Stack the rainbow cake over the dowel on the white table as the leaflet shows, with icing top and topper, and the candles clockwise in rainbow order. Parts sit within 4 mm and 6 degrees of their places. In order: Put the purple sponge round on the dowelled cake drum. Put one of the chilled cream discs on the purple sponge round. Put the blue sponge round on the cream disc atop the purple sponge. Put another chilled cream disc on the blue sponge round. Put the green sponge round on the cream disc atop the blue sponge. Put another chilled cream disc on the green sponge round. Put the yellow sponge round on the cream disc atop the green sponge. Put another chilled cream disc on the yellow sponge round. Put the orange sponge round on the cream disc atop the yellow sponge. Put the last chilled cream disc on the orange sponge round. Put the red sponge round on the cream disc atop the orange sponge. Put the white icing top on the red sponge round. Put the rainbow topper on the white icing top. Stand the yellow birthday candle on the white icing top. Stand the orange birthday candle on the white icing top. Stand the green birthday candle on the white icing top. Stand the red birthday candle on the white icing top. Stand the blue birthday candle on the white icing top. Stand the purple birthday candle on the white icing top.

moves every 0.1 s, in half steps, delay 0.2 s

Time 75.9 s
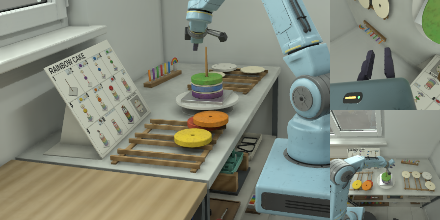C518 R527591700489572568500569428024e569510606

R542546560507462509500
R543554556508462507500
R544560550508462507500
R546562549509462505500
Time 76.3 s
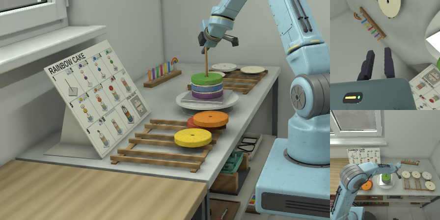C518 R536601714463566565518574435024e578516619

R548562545509462503500
R545564540510462502500
R543564535510464502500
R540560531510466502500
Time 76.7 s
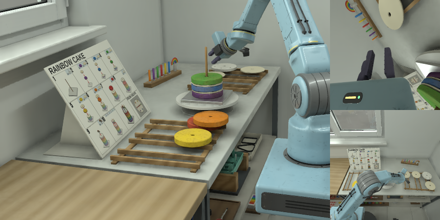C518 R547615724444561556534579448024e586527634

R537556528510468502500e547564553
R531554526510470502500
R523548523510472502500
R513540517509474499500
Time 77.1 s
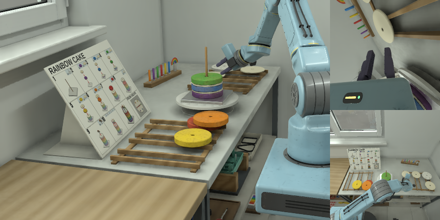C518 R553625729433557547543582462024e596541645

R502528513506480500500
R494520511506484500500
R494510506
hold
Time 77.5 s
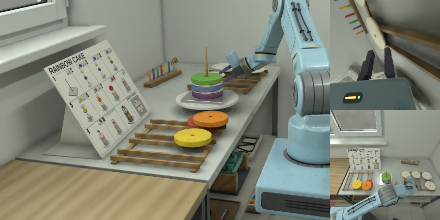C518 R554632733425555538549584476024e598551651

hold
hold
R490512505
R477522511
R467530516
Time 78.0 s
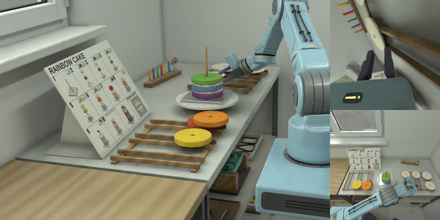C518 R554633733425555538549584476024e598552652

R466526517
R466522517
R471514515
R482508508
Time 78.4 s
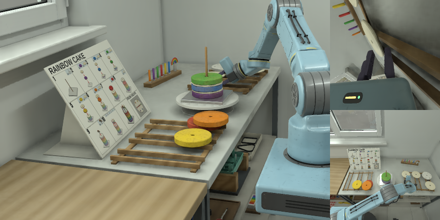C518 R546638736425555538549584476024e593559655

R492502505501500503500
R497492503506500513500
R497484501511500521500
R497480501514500526500
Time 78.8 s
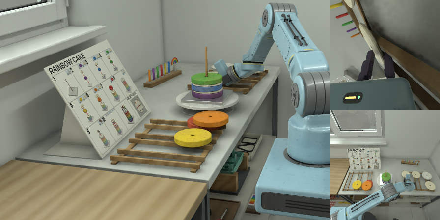C518 R543640738424553538547585477024e593562656

R497478501515500529500
R497480501516500527500
R497480501514500526500
R499488502507498515500
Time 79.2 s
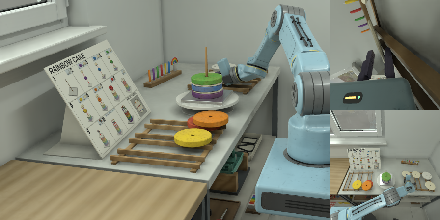C518 R542636738416533543530594486024e601566657

R501496503
R498498499502500501500
R498500499500500500488
hold
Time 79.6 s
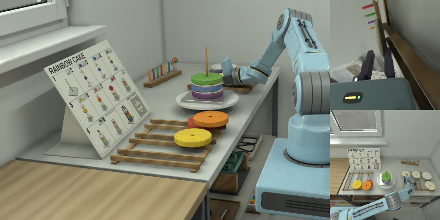C518 R542633739413523544521597491024e604568657

hold
hold
hold
hold
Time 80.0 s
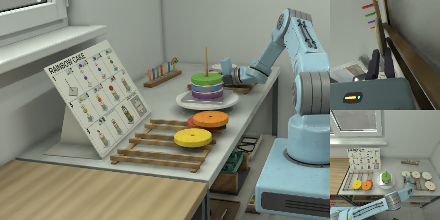C518 R542634739413523544521597491012e604568657

R500498500500500500496
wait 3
R500498500
R500496500
R503488499501500503500
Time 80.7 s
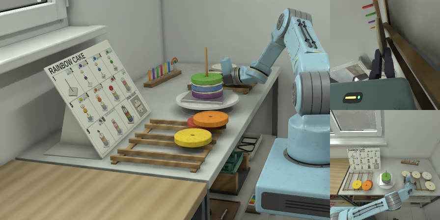C518 R542633739413523544521597491007e604568657

R505478498502500505500
R505466498504500508500
R503454497505500515500
R502446494507504517500e531484490
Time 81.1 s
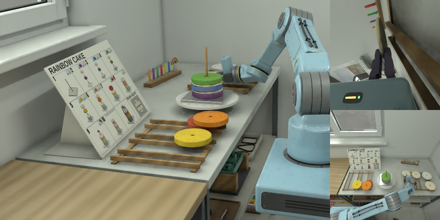C518 R543628738412519544518598492007e605565657

R500442487505510515500e527468484
R497438478503514510500
R493436472500518506500
R495436468496522505500
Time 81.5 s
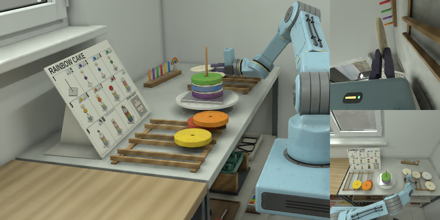C518 R543618736413509549508600495007e610558653

R492438463495524502500
R492438459496526501500
R491438454496528501500
R492440450496528501500
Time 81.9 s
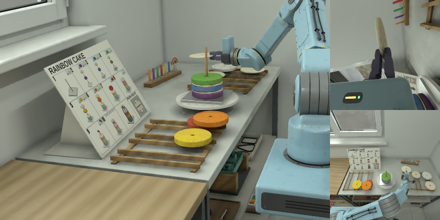C518 R541602728425508565503600491007e609540644

R494442447496528499500
R493444442496528499500
R491448442496528499500
R494452440499528497500
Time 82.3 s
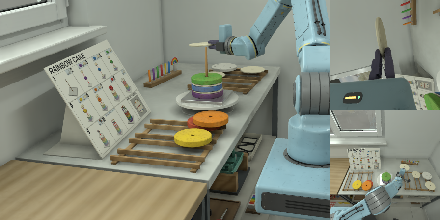C518 R540589716440511580502599488007e601523630

R493454436499530497500
R493460436500528500500
R492468433502528501500
R492476433503526499500e467472445
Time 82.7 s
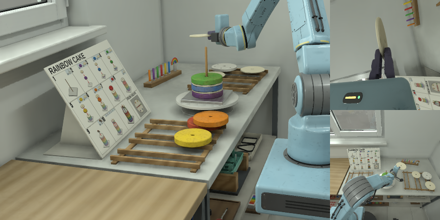C518 R539580704457512589500599486007e591510613

R487480431504526499500
R486488433504526499500
R486494433504524499500
R485498435504524499500
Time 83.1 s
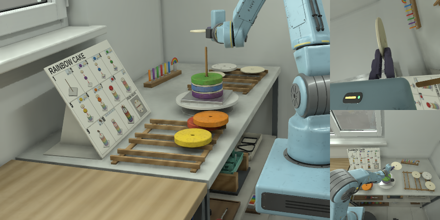C518 R537575687478510597498599489007e584505602

R484502439503524499500
R483508441503524499500
R485512448504522499500
R486516457503522497500e461512509
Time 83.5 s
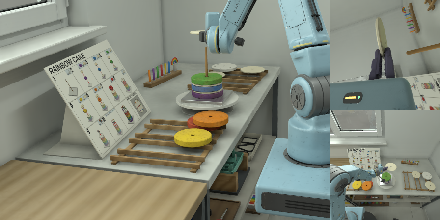C518 R534575672495508600498600492007e576504597

R487514465503520497500
R491514478503518499500
R495514492503514499500
R498510499503510499500
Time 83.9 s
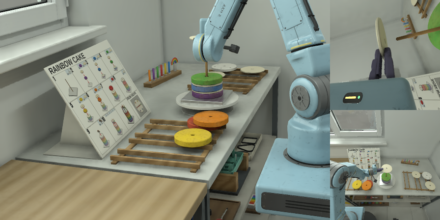C518 R532578665509506599499600494007e568507598

hold
hold
hold
hold
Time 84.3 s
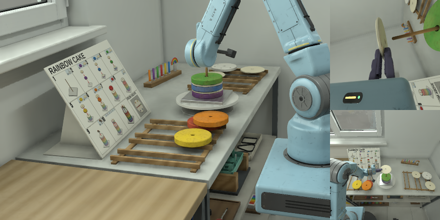C518 R532580664515505599499600495007e565508599

R501510503
R505520504
R503524503
R500526500
